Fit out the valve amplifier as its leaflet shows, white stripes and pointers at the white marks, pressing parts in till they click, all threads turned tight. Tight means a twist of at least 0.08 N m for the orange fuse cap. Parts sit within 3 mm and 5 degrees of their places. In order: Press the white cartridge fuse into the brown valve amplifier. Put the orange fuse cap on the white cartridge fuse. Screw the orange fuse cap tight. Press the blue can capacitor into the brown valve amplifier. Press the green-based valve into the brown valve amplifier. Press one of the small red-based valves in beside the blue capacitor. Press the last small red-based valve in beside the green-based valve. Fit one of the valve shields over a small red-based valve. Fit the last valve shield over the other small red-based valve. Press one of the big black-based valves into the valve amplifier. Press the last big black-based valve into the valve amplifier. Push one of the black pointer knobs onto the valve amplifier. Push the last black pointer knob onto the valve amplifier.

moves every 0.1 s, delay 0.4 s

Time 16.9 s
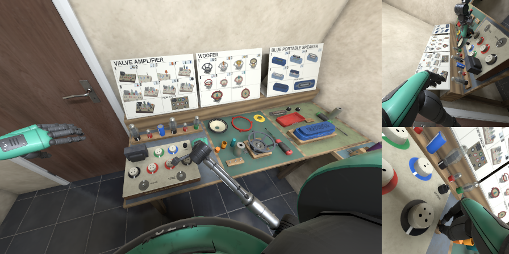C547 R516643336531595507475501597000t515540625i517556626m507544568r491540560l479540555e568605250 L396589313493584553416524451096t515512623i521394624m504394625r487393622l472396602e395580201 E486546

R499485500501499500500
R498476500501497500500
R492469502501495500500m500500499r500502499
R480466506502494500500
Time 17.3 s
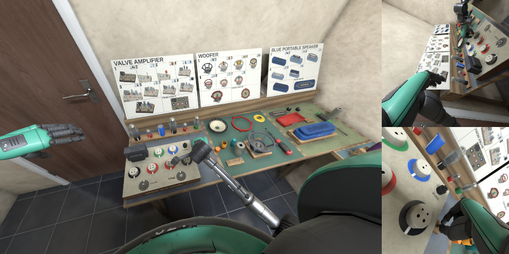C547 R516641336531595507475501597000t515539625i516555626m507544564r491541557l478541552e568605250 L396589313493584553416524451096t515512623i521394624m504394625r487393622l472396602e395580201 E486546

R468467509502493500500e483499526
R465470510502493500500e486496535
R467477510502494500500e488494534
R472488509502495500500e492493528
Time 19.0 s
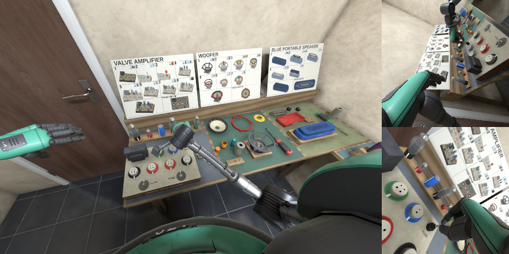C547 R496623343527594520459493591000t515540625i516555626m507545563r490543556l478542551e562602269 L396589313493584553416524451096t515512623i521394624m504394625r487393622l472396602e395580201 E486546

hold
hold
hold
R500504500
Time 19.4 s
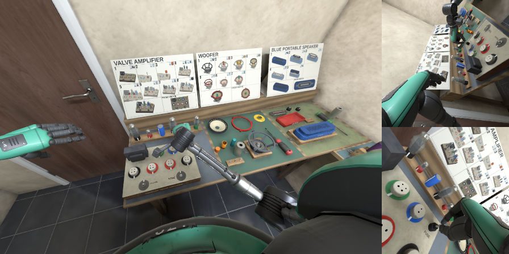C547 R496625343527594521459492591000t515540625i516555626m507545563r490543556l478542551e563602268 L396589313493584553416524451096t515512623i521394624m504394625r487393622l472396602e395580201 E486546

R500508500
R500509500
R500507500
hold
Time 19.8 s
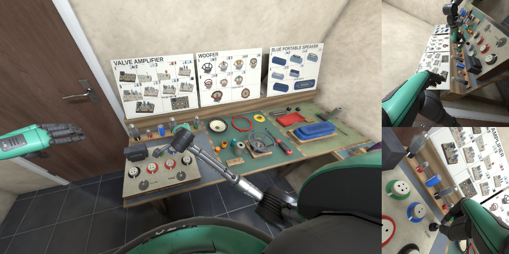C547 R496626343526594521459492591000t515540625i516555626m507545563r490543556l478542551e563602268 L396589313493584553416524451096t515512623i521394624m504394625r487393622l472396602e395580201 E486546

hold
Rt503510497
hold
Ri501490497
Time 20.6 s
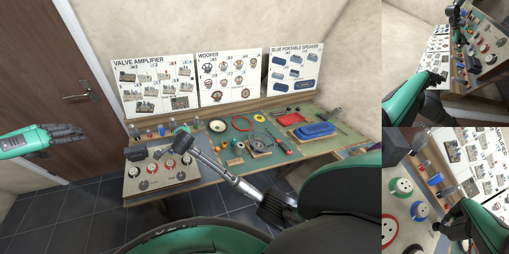C547 R496629343527594521459492591000t516539625i516555626m507545563r490543556l478542551e563603267 L396589313493584553416524451096t515512623i521394624m504394625r487393622l472396602e395580201 E486546

Rt499465497i505531497m500557536r500499505l501497506
Rt500477496i506516497m502540509r500499503l501498507
Rt500490497i503506498m502518499r500500502
Rm501508499r500500502
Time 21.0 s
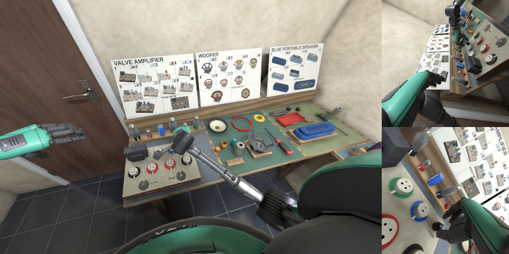C547 R496629343526594521459492591032t516519628i517581628m505551605r490542559l478541552e563603267 L396589313493584553416524451096t515512623i521394624m504394625r487393622l472396602e395580201 E486546

Rr500500502
R501499500t500506501i500499500m500496500r500500503
R501493500500499500500t500511501i500494500m500490500
R502488500499497500500t500515501i501492499m500488500r500500501
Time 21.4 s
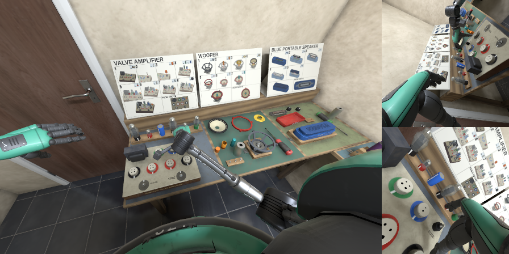C547 R496629343526594521459492591096t515488623i523603625m506605625r490541563l479539559e563603267 L396589313493584553416524451096t515512623i521394624m504394625r487393622l472396602e395580201 E486546

R509488500498494501500t500513500i501493499m500488500
R518492501496490501500t500513500i500492499m500488500
R526498501495485502500t500514500i500488500m500488500
R530503502494483502500t500507500i500488500m500488500
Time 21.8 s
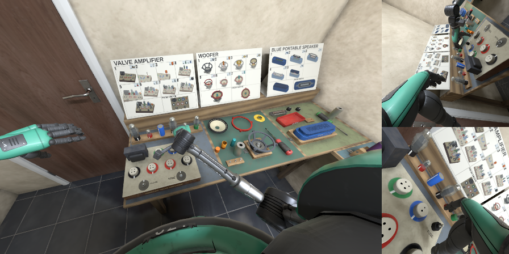C547 R496627343526594521458492590085t515497624i523596627m506599625r490540566l479539559e564603267 L396589313493584553416524451096t515512623i521394624m504394625r487393622l472396602e395580201 E486546

R532507502494482503500t500504500i500494500m500495500
R532509502494482503500t500503500i500495500m500495500
R531510501493482503500t500499500i500499500m501500500
R531510502493482502500t500503500i500497500m500497500r500500499l500501499
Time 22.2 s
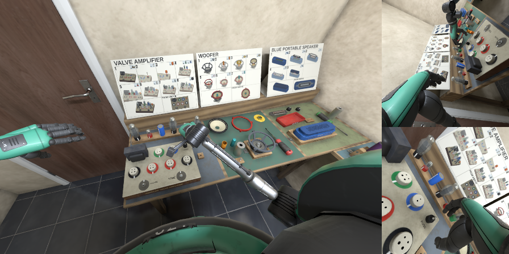C547 R505625343520596519441497581051t515515624i524581625m506581625r490540566l479539559e576600267 L396589313493584553416524451096t515512623i521394624m504394625r487393622l472396602e395580201 E486546

R531510502494482503500t500501500m500498500r500499500l500501500
R532511502494482503500t500503500r499500500
R532510502493482503500t501507499i500496499m500496499r500500498l500500499
R531509503493482503500t501500500i500499500m500499500r500501500l500500501
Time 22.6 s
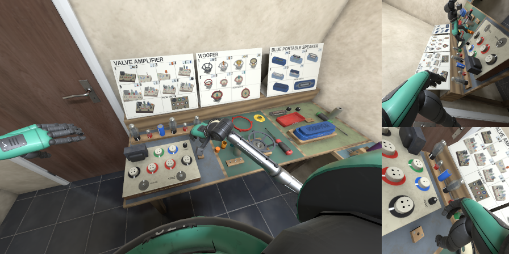C547 R516629343513598514425500566047t515516624i524578625m506578625r490540566l479539559e589594267 L396589313493584553416524451096t515512623i521394624m504394625r487393622l472396602e395580201 E486546

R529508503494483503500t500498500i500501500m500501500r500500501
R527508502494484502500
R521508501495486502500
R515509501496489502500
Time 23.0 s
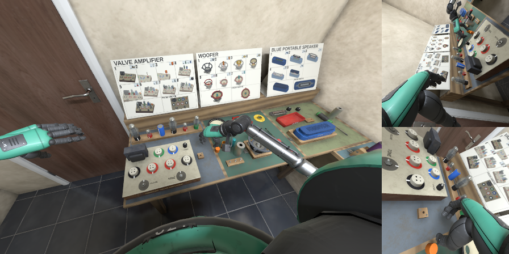C547 R529633344507599508410502544038t515521624i524574625m506574625r490540565l479539559e602585268 L396589313493584553416524451096t515512623i521394624m504394625r487393622l472396602e395580201 E486546

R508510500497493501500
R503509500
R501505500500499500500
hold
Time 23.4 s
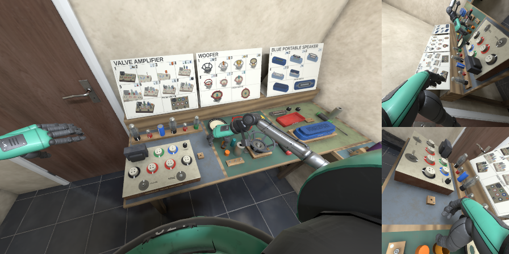C547 R540637344502600501402501522043t515518624i524576625m506576625r490540566l478539560e605580271 L396589313493584553416524451096t515512623i521394624m504394625r487393622l472396602e395580201 E486546

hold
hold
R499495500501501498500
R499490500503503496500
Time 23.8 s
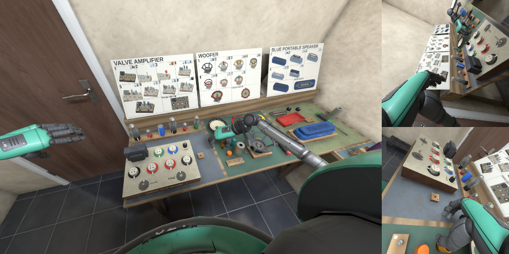C547 R541639344501600500402501519043t515518624i524576625m506576625r490540566l478539560e605581271 L396589313493584553416524451096t515512623i521394624m504394625r487393622l472396602e395580201 E486546

R499485499505505494500
R501481498507506493500
R505480495508507491500
R510483493509509489500
R515496491510510489500
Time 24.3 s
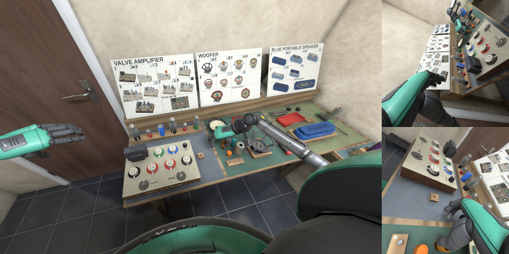C547 R541637344504600502402504521043t515518624i524576625m506576625r490540566l478539560e606580271 L396589313493584553416524451096t515512623i521394624m504394625r487393622l472396602e395580201 E486546

R519509489510509489500
R520516488509508489500
R518515490509508490500
R513513493508507491500
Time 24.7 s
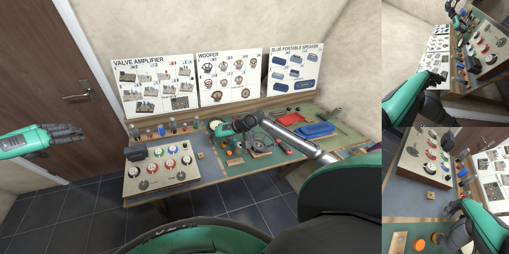C547 R543630343517598512406513532043t515518624i524576625m506576625r490540566l478539560e611575268 L396589313493584553416524451096t515512623i521394624m504394625r487393622l472396602e395580201 E486546

R509513495506506493500
R504512497503504495500
R501509498502502497500
R500505500
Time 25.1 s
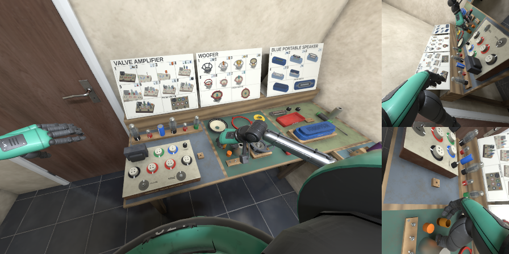C547 R551634339534592522413521545043t515518624i524576625m506576625r490540566l478539560e615572262 L396589313493584553416524451096t515512623i521394624m504394625r487393622l472396602e395580201 E486546

hold
hold
hold
R501508499t500504500i500495500m500496500
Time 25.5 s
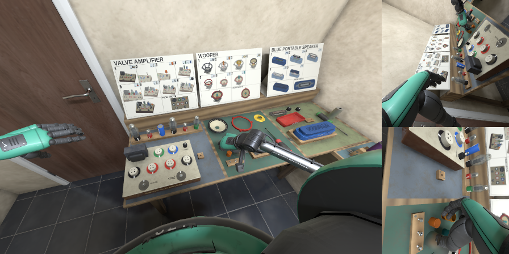C547 R554639338542587525418525552043t515518624i524576625m506576625r490540566l478539560e614575259 L396589313493584553416524451096t515512623i521394624m504394625r487393622l472396602e395580201 E486546

R501516499500500501500
R501516499t500501500i500501500m500500501
R500510500t500505500i500499500m500498500r500500499l501500499
R499505500t500501500m500498500r501500500
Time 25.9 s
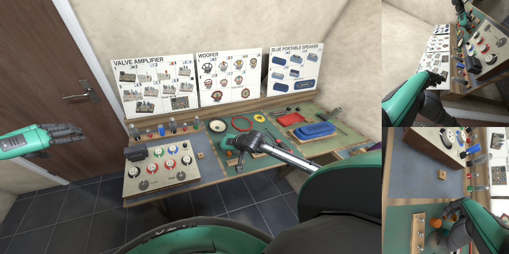C547 R554639338542587525418525552043t515518624i524576625m506576625r490540566l478539560e614575258 L396589313493584553416524451096t515512623i521394624m504394625r487393622l472396602e395580201 E486546

Rt500502500i500498500r500500499
Rt500499500i500499500r500500501
hold
R501500500t500502500i500498500m500497500
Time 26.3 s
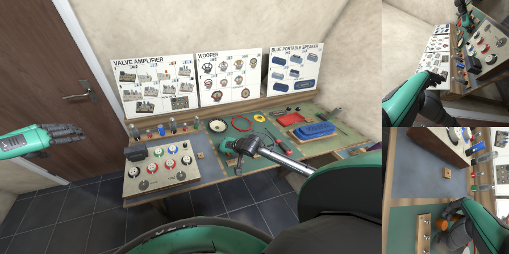C547 R554645337542587525418524552035t515523624i524573625m506573625r490540566l479539560e613577257 L396589313493584553416524451096t515512623i521394624m504394625r487393622l472396602e395580201 E486546

Rt500504500i500496500m500495500
R501500500t500504500i500496500m500495500
Rt500504500i500496500m500495500r500500499
Rt500504500i500496500m500495500
Rt500504500i500496500m500495500
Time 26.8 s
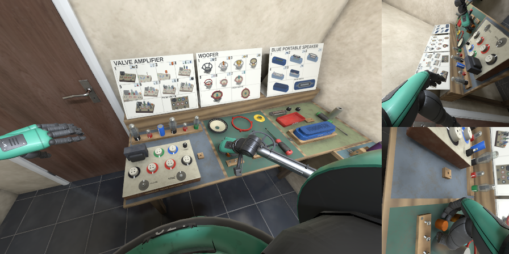C547 R554645338541587525418524552031t515524624i524570625m506570625r490540567l479539559e613577257 L396589313493584553416524451096t515512623i521394624m504394625r487393622l472396602e395580201 E486546

Rt500499500i500501500m500495500
Rt500504499i500499500m500499499
Rt500509498i499497499m500498498r500500498l500500499
Rr500500497l500500497
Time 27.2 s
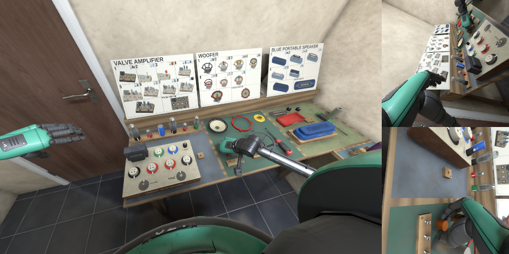C547 R554645338541587525418524552022t515528624i524565625m506563626r490540566l479539559e613577257 L396589313493584553416524451096t515512623i521394624m504394625r487393622l472396602e395580201 E486546

R500498500t500506499r500500497
R499493500t501506498i500497499m500496498r500500497l500500498
R496487501r500500497l500500498
R486484502t501508498i500496499m500495499r500500497l501501498
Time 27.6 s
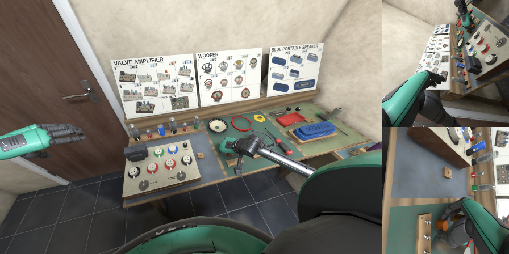C547 R554645338541587525418524552020t515529624i523565625m506563625r490540565l479540558e613577257 L396589313493584553416524451096t515512623i521394624m504394625r487393622l472396602e395580201 E486546

R475484502499500501500r500500497l501501498
R463483503r500501497l500501498
R457482503l500500498
R455480504t500508498l500500498
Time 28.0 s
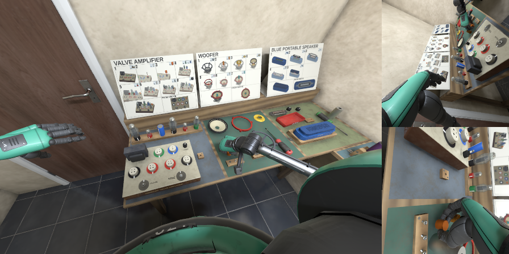C547 R553642338542587525418524552019t516529624i524564625m506563625r490540561l479540555e613576258 L396589313493584553416524451096t515512623i521394624m504394625r487393622l472396602e395580201 E486546

R455478503499500501500i499496499m500495498r499501499l500501498
R456477503t500509498r499501499
R457477503
R456477504500500501500m499494498r500501499
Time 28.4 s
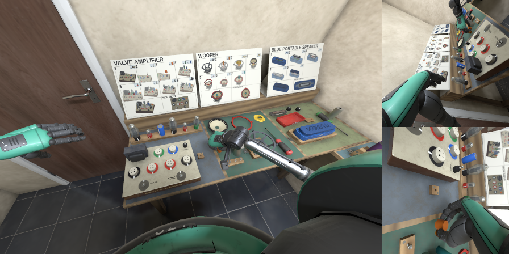C547 R538635339541588524418524552019t516530624i524564625m506563626r490541558l479541552e605584263 L396589313493584553416524451096t515512623i521394624m504394625r487393622l472396602e395580201 E486546

R456478504
R457482503499500501500r500502499
R460486503
R466493502500499501500
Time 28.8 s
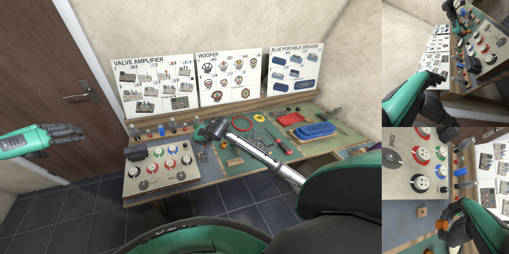C547 R520626341540588524418524551018t515530624i524564625m507563626r490542557l478542551e591591272 L396589313493584553416524451096t515512623i521394624m504394625r487393622l472396602e395580201 E486546

R473500502
R485506501500500501500
R494507500
R499506500500500501500
